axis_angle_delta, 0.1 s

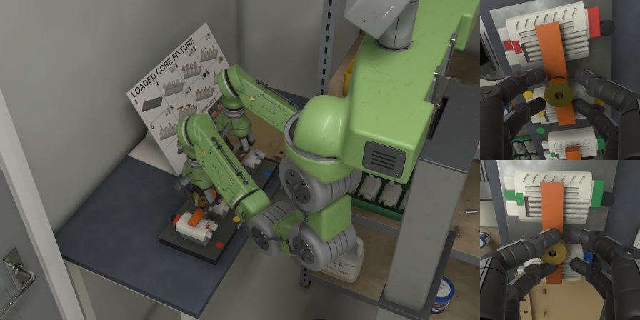R 465 -181 112, 1 1 -100, 100 5 1, 8, tips 21 -6 140, 18 19 147, -18 19 146, -18 -11 143. L 458 19 108, 0 -1 -100, 98 -21 0, 30, tips 19 23 147, 18 -23 146, -18 -23 147, -18 23 147. Base. Camera -150 957 1355, 33 -63 -70, -89 -45 -2

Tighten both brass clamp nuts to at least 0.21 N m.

right position: -0.7 0.1 -0.2; rotation: 0.03 0.22 0.98 3.6; gripper: 3.8; thumb: -0.2 -2.5 0.8; index: 0.0 0.5 0.1; middle: 0.0 0.6 0.1; ring: 0.0 -1.9 0.5
left position: -0.2 0.0 0.1; rotation: -0.05 -1.00 -0.04 0.1; gripper: 3.0; thumb: 0.0 0.0 0.0; index: 0.0 0.0 0.0; middle: 0.0 0.0 0.0; ring: 0.0 0.0 0.0
